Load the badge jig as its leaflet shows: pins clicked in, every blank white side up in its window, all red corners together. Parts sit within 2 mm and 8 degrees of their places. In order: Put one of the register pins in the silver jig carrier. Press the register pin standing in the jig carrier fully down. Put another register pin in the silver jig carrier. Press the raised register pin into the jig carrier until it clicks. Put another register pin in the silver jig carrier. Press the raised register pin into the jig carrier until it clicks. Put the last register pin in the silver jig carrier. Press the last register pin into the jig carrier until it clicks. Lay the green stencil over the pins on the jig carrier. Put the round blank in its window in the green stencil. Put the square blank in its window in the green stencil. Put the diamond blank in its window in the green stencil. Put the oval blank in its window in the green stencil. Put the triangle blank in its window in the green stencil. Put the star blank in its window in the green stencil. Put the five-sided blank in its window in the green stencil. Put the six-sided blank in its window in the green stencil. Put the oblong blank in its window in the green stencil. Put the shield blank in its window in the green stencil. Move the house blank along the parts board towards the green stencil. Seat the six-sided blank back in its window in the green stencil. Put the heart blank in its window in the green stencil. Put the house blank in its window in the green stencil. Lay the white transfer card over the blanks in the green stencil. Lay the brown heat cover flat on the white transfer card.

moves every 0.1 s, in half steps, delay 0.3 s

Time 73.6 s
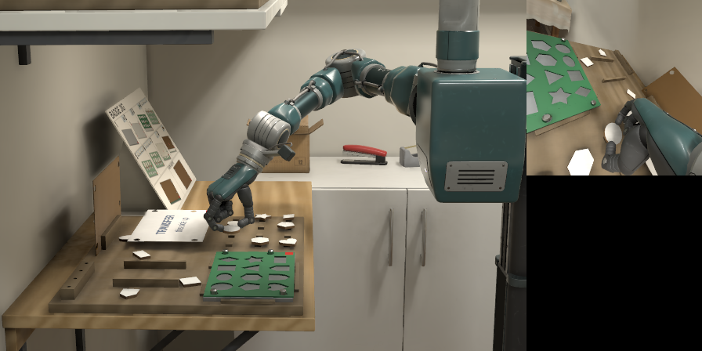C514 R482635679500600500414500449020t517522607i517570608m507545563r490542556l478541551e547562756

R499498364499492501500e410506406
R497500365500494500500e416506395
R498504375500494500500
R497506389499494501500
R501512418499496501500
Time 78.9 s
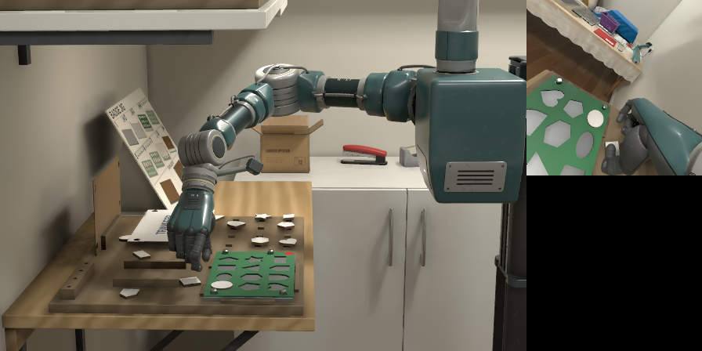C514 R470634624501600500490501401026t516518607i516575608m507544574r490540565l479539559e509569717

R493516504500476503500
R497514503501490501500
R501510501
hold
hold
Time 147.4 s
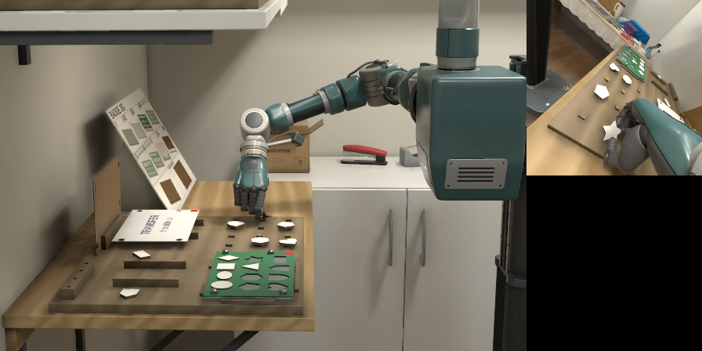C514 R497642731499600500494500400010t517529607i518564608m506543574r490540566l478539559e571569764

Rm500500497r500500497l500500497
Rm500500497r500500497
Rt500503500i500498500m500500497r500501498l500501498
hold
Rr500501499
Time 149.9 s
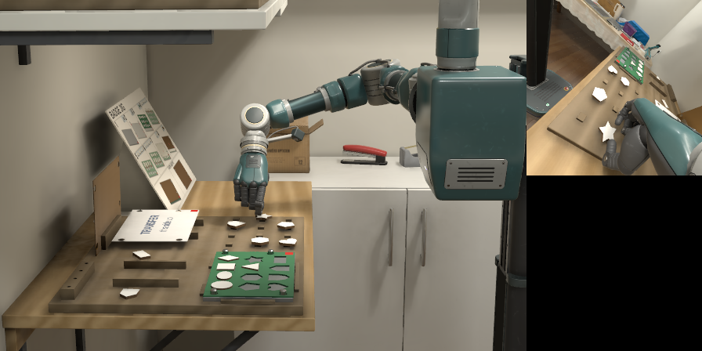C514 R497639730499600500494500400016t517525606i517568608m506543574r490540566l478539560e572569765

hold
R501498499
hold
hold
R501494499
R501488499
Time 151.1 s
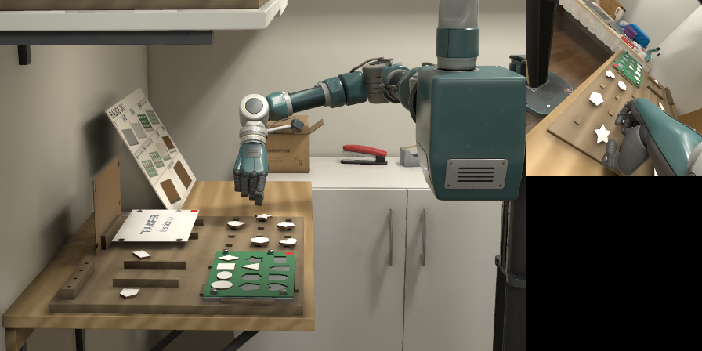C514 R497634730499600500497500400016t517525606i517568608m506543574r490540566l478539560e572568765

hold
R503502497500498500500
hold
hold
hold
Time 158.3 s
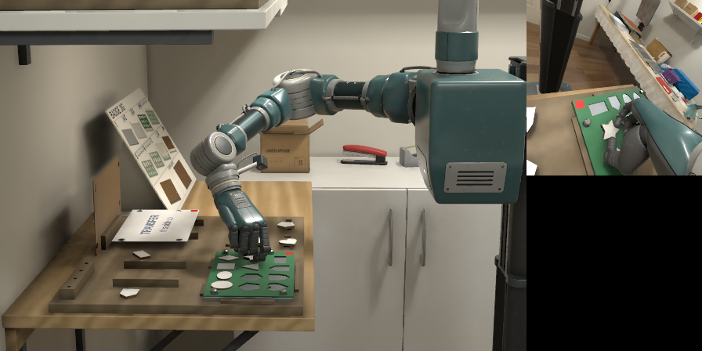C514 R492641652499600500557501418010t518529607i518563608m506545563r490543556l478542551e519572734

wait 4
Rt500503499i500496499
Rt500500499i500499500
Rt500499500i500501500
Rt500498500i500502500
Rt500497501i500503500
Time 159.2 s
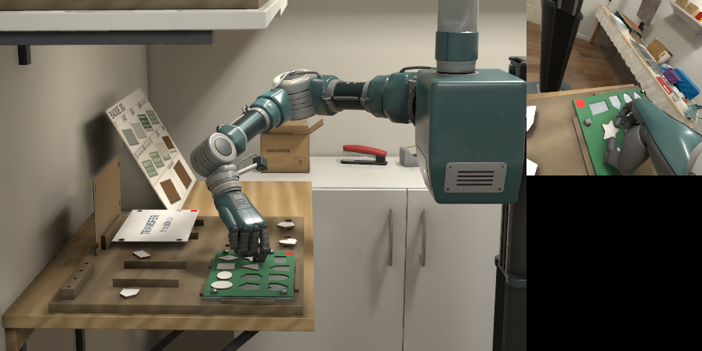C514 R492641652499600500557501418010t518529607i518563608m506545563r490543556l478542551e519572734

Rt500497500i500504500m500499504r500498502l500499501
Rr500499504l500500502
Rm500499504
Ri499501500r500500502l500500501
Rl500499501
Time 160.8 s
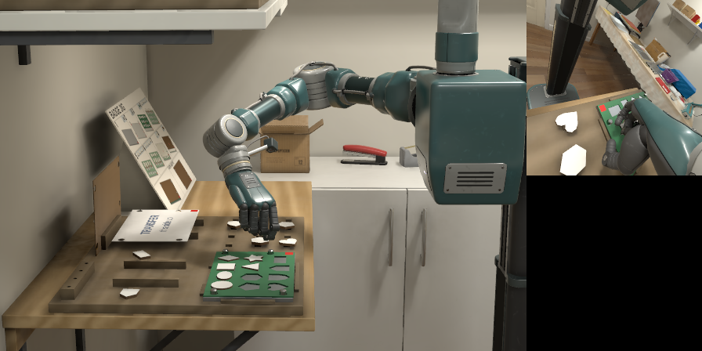C514 R498635670499600500554500416015t518525607i517568608m506544573r490541563l479539558e533568748

R537496610501506499500r500499501e594502536
R529502592501506499500e572502524
R522510569
R513514542501502499500
R508514517
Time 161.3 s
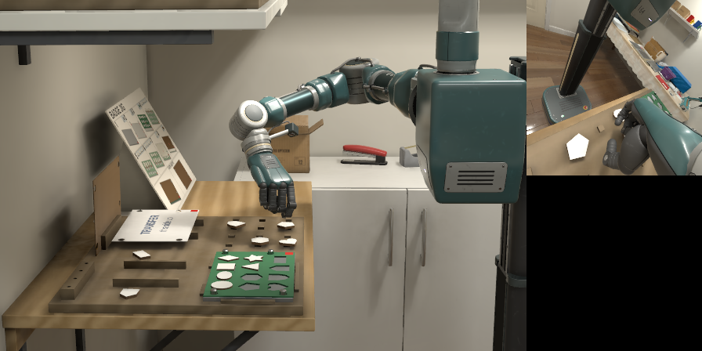C514 R508633702499600499549500413015t517526607i517568608m506544574r490540565l479539560e560568762

R503510503
hold
hold
hold
hold
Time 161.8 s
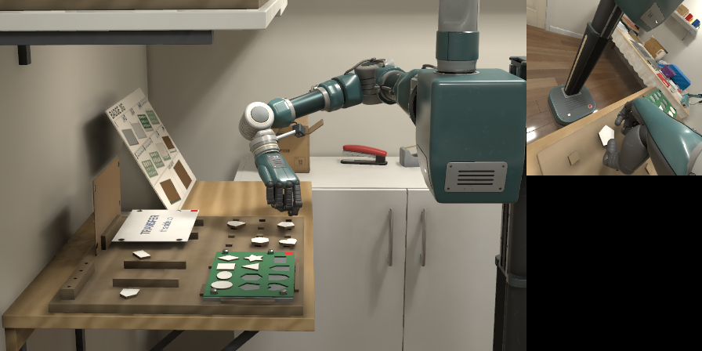C514 R511636713499600500547500412015t517526607i517568608m506544574r490540566l479539560e568569764

hold
R503502497t500494500i500505499
R503506497t499492501i499507499
R501510499
R501512499t499497499
R503514497t500499499
R503514497
R501514499
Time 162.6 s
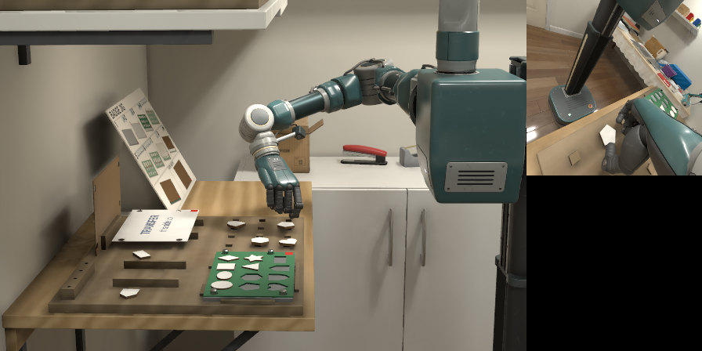C514 R511637713499600500547500412024t516520608i516574607m506544574r490540566l479539560e567569764

R501512499
R503510497
R503508497
hold
R500500497
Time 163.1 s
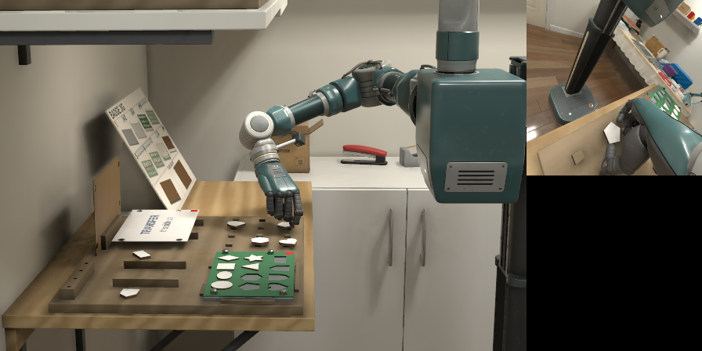C514 R511641713499600500547500412026t516519607i516575607m506544574r490540566l479539560e567570764

hold
hold
Rt500503500i500498500
Rt501505500i501495500
hold
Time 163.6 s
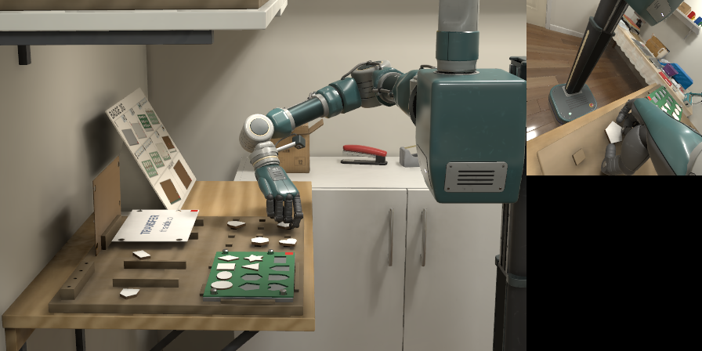C514 R511642713499600500547500412026t516519607i516575607m506544574r490540566l479539560e566570763

Ri500495501
Rt500498500i500499500
Rt499499499i500498499m500500499l500500499
Rt499501499i500497498m500500497r500500498l500500498
Rt500504499i501495499r500500497l501500497
Rm500500497
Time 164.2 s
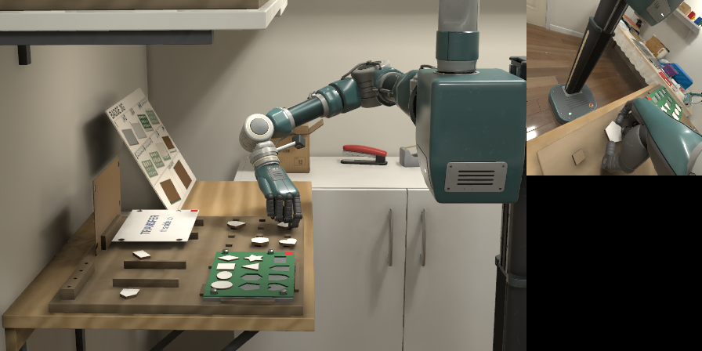C514 R511642713499600500547500412020t517522607i517570608m506544574r490540566l479539560e566570763

Rt501505499i501494499m500500497r500500497l501501497
Rt500506498i501493498m500500497r500500497
Rm500500497l500500498
R503498497m500500497r500500497l500500498
R503492497
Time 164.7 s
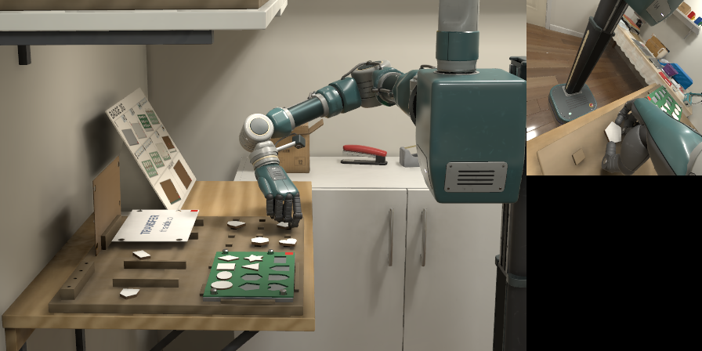C514 R511642713499600500547500412020t517522607i517569608m506544570r491540563l479539557e566570763

R500482494t500506498i501492497m500500497r499500497l500501498
R499474487501502501500
R497470467m500500497r499501498l500501498
R493472444500504500500
R485480417500506500500e455494489
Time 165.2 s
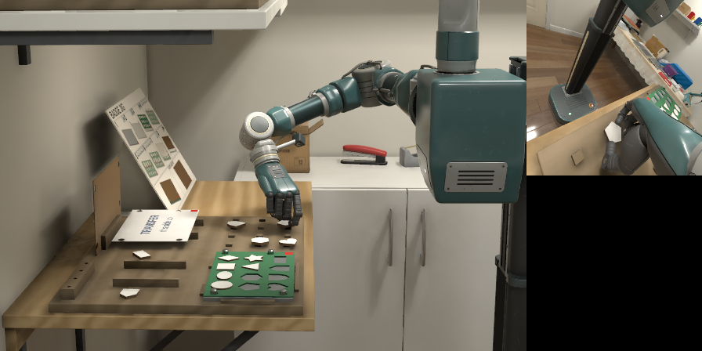C514 R511640713499600500547500412019t517522607i517569608m506544566r491540559l479540553e567570764

R480490397500506500500m500501499r500502499l500501499e437492481
R479496384500506500500e428498474
R479498379500508500500e421498469
R479498379499508501500e419498460
R479498379499508501500e417498453
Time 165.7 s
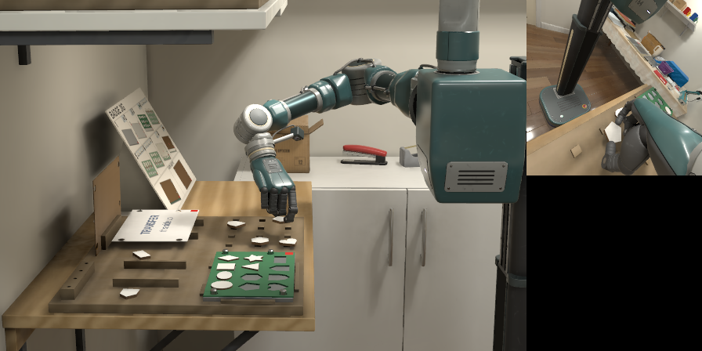C514 R508635696499600501543501410019t517522607i517569608m506544563r490541557l478541552e558568761

R479500379499508501500e416500446
R478500377499508501500e417500438
R478500377499508501500e419502431
R478500377499508501500e423502424
R478498377499508501500e428500417
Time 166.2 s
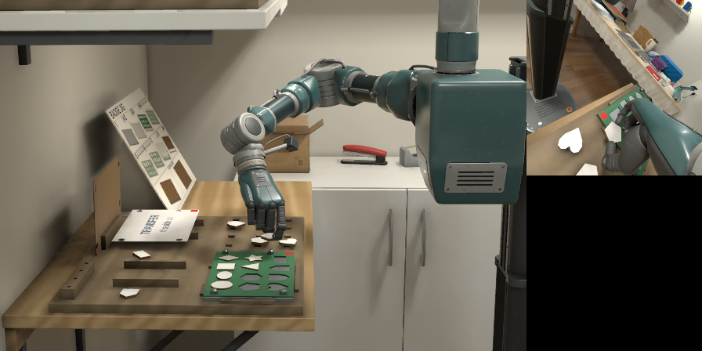C514 R502635664500600501537501407020t517522607i517569608m506545562r490542556l478542551e535567749

R479500379499508501500e435498413
R482504390499506501500e445500415
R482508406499506501500e457502423
R487514431
R492518456499504501500
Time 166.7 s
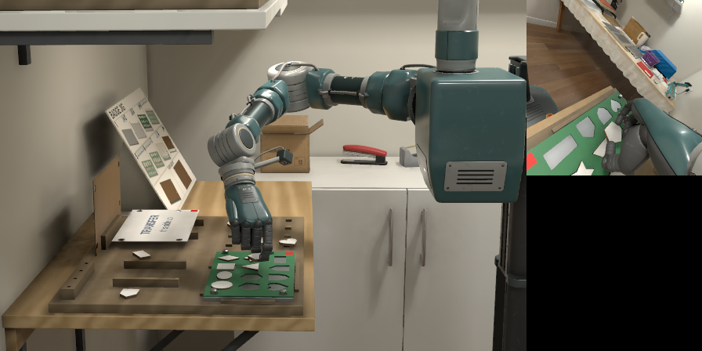C514 R495634632500600500531500405020t517522607i517569608m506545562r490542556l478542551e514567727

R497514479
R502512493
R501506499
hold
hold
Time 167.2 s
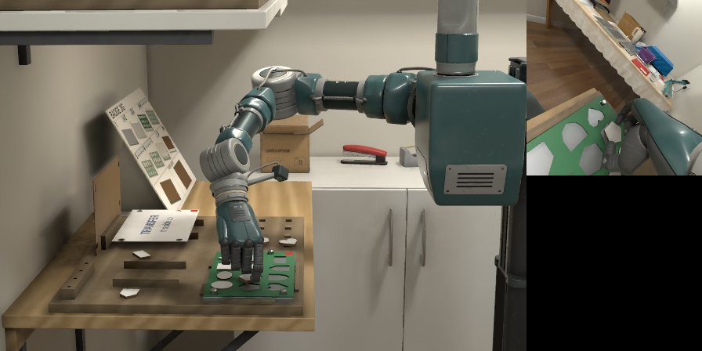C514 R492638616500600500527500404020t517522607i517569608m506545562r490542556l478542551e507568713

Rt498506498
hold
hold
hold
hold
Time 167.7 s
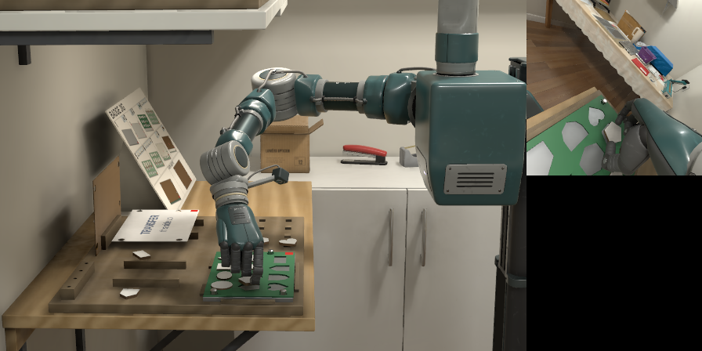C514 R492639616499600499527500404020t517522607i517569608m506545562r490542556l478542551e507569713

R503502497
hold
hold
hold
R501502499501502501500
R501506499501504501500
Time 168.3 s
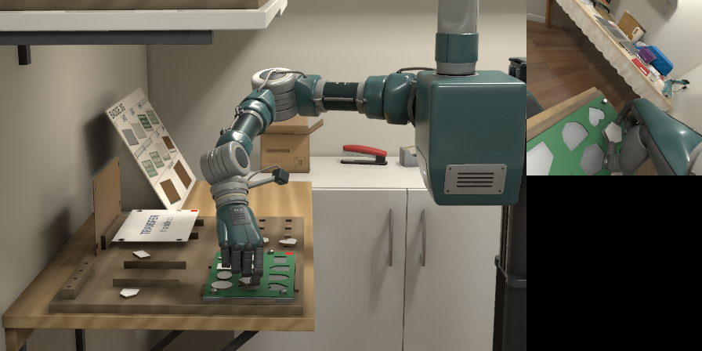C514 R492639616499600499527500404020t516522607i517569608m506545562r490542556l478542551e507569713

R503508497500504500500
R503508497500504500500
R503506497
R502504496
R502504496
R501504499
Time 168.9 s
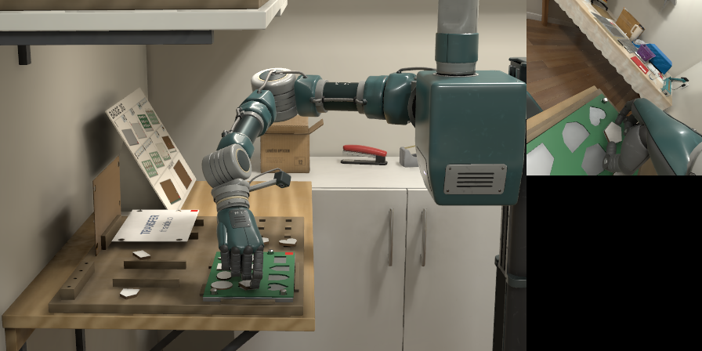C514 R492641616499600500524500403020t516522607i517569608m506545562r490542556l478542551e507569713

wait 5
Rt500503499i500496499
Rt500501500i500499500
Rt500499500i500501500
Rt500498500i500502500
Rt500497500i500503500
Rt499496500i499504500
Rt499496500i499504500
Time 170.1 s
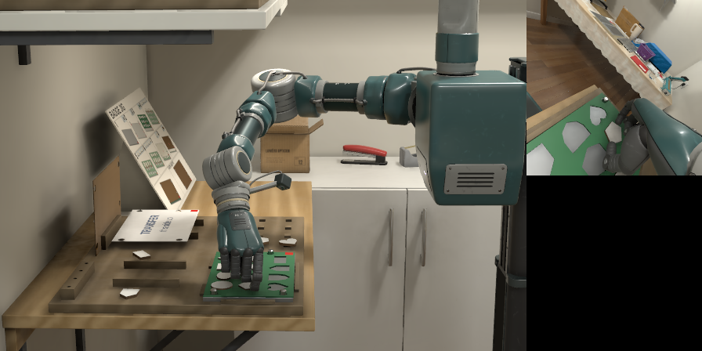C514 R492641616499600500524500403020t516522607i517570608m506545562r490542556l478542551e507570712

Ri499504500
Rt500498500
Ri499502501
R501496499
R501488499
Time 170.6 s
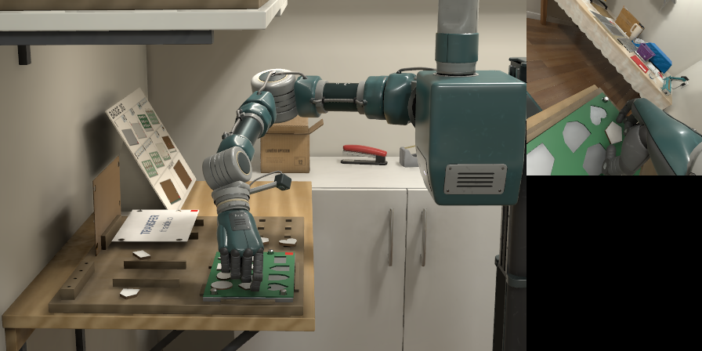C514 R492642616499600500524500403027t515517607i516574607m506545562r490542556l478542551e507570713

R503482506500502500500t501502500i500499500m500498512r500498510l501497509
R505476520500506500500t501505499i501496498m500498510r500498508l501498507
R505476544501514501500t501502499i500499499m500499510r500499508l501498507e522474545
R506478570501522501500r500500502l500500502e535468566
R509484594500528500500t500499500r500500502e552474585
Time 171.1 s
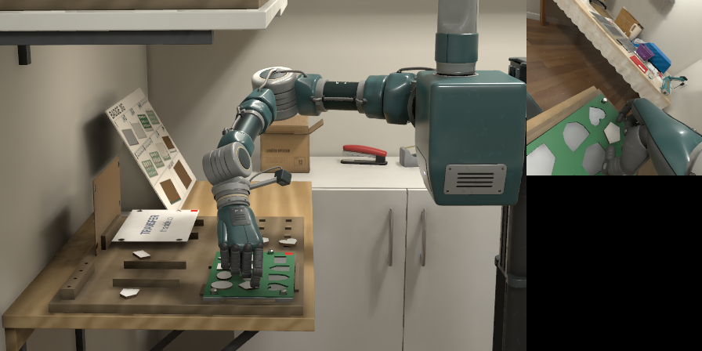C514 R492639617499600500523500403027t515517607i516575608m507543568r490541561l479540555e507569713

R510488610500532500500l500500501e569480597
R509492618500534500500e584488602
R508490619500536500500e593490594
R509492618501536499500e602496589
R509490618501536499500e608506578
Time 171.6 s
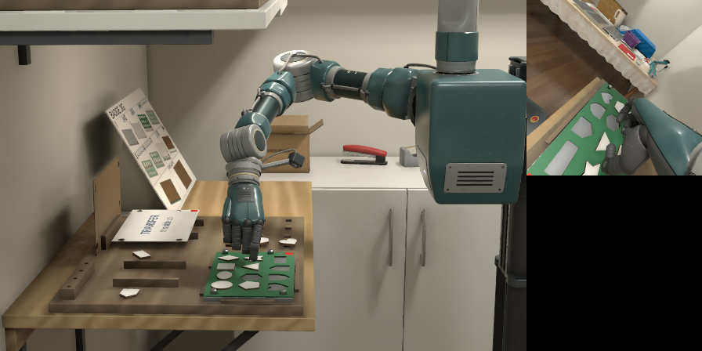C514 R494634640498600500500500400025t516519606i516574607m506543574r490540566l479539559e519562733

R510494612501534499500e611510570
R510500604501530499500e603512555
R507504585501526499500
R505512563501518499500
R502516536501512501500
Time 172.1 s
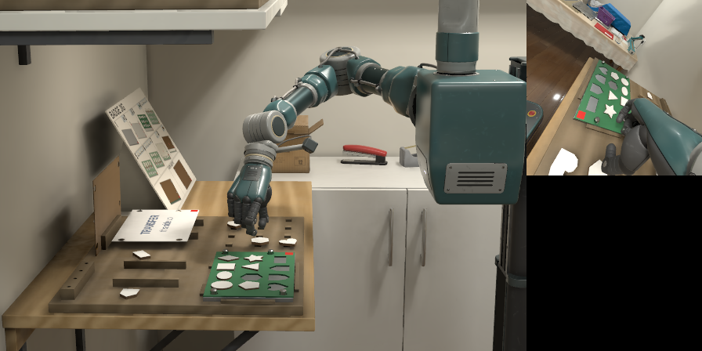C514 R496633672499600500467499405025t516519606i516574607m506543574r490540566l479539560e547561756

R501514513
R501508501
hold
hold
hold
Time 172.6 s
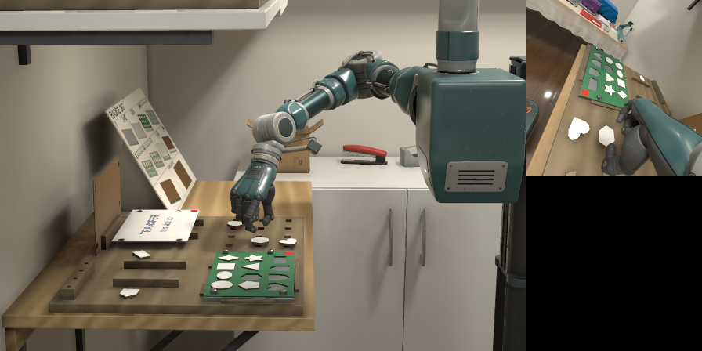C514 R497636684499600500456499410025t516519606i516574607m506543574r490540566l479539560e560564762

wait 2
R503508497t500501500
R502518496501500499500
R502526496
R502524496
R503518497500498500500
R503512497
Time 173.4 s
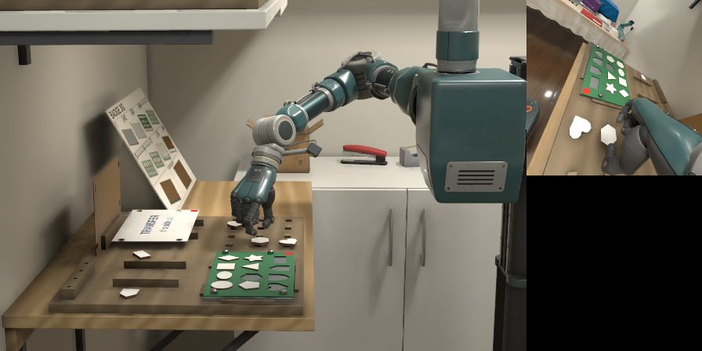C514 R497638684499600501456500410024t516519606i516574607m506543574r490540566l479539560e560565762

hold
hold
hold
Rt501504500i501495500
hold
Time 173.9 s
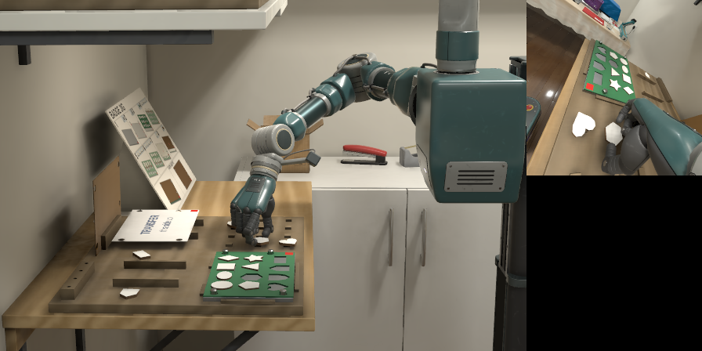C514 R497642684500600501457500410024t516520606i516574607m506543574r490540566l479539560e558566761

hold
Rt500502500i500496500
Rt500502500
Rt500500499i500499500l500500499
Rt500502499i500497499m500500497r500500498l500500498
Rt500505498i501495498r500500497l501500497
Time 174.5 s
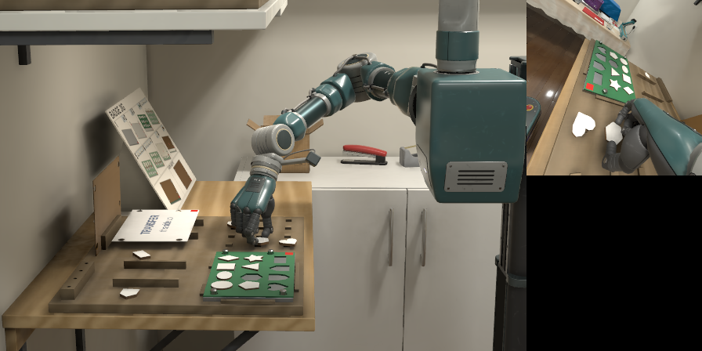C514 R497642684500600501457500410018t517523606i517570607m506543574r490540566l479539560e558566761

Rm500500497
Rt500507498i501493498m500500497r500500497l501501497
Rm500500497r500500497
Rm500500497l501500498
Rm500500497r500500497l500500498
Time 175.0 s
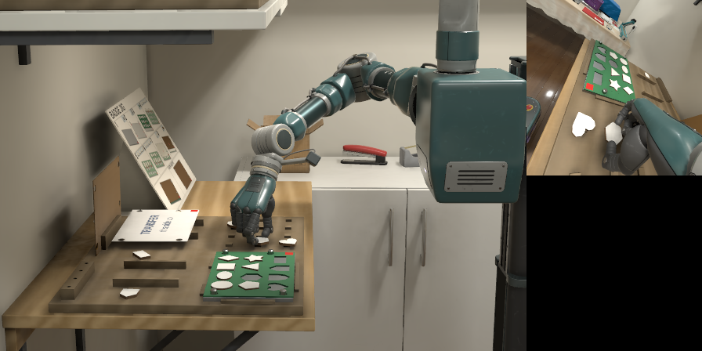C514 R497642684500600501457500410018t517523607i517569608m507543571r490540564l479539557e558566761

hold
R503496497m500500497r500501497l500500498
R502488496500502500500
R502478493m500500497r500501498l500501498
R501472480500506500500
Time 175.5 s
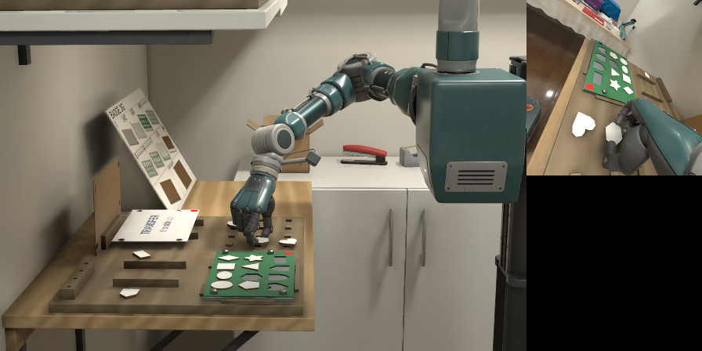C514 R497642684500600501457500410018t517523607i517569608m507543567r490540559l479540554e558566761

R499470460500512500500e479482492
R498476435500520500500m500501499r499501499l500501499e457486482
R495486411500528500500e436498474
R496494394500534500500e417508462
R495496386500536500500m500501500r500501499
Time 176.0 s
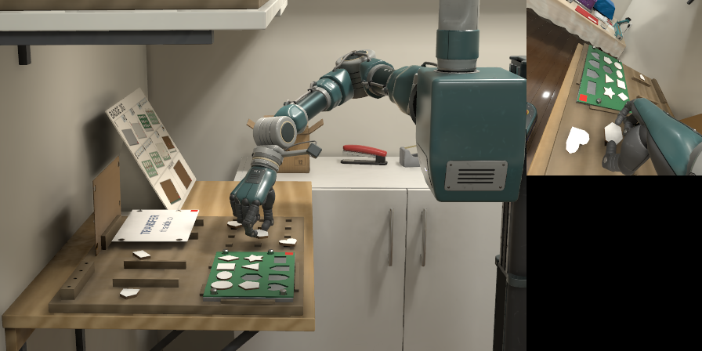C514 R496636679500600500451500413018t517523607i517569608m507543564r490541557l478541552e557564761

R495496384501538501500
R493496382500540503500
R495500386499538501500e400528404
R495506399499534501500e415526399
R497510419499528501500e437522415
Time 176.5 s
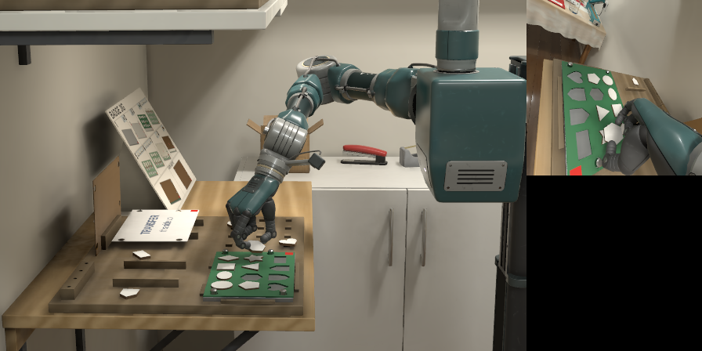C514 R494635651500600501426501432019t517523607i517569608m507545563r490543556l478541551e533565747

R499514445499520501500e461522438
R500518470500510500500
R502514487
R502510496
hold
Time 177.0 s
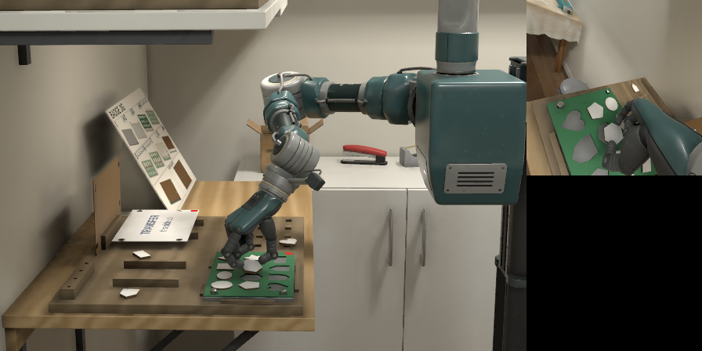C514 R493637629500600500412500453019t517523607i517569608m507545563r490543556l478541551e512572724

hold
hold
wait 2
R501502499486500494500
R500506500472500487500
R500508503467500484500
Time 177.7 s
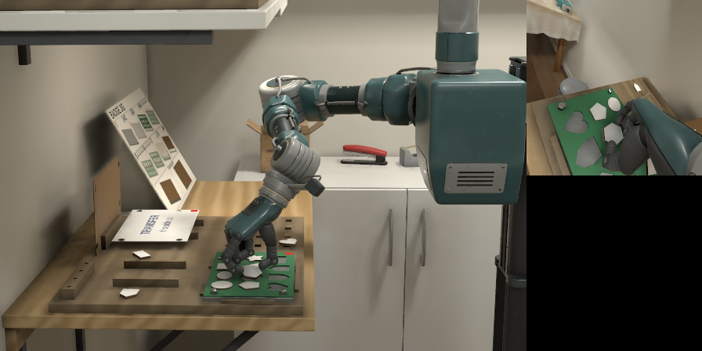C514 R493639629500600500412500453019t517523607i517569608m507545563r490543556l478541551e512574722

R501508501470500484500
R500508500481500490500
R500506497
R502504496
R502504496
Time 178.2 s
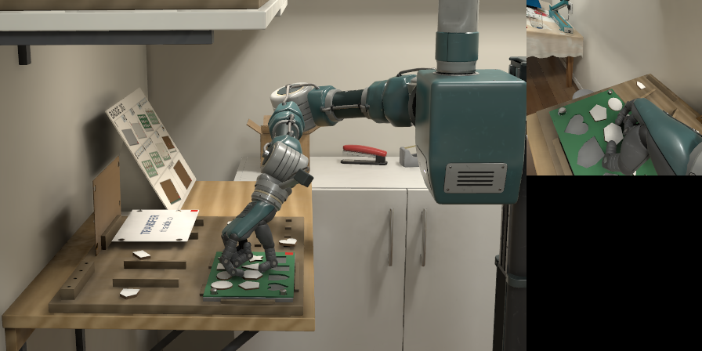C514 R493641629511597478412499453019t517523607i517569608m507545563r490543556l478541551e518579731

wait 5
Rt500503499i501496498
Rt499500500i500499500
Rt500499500i500501500
Rt500498500i500502500
Rt500497500i500503500
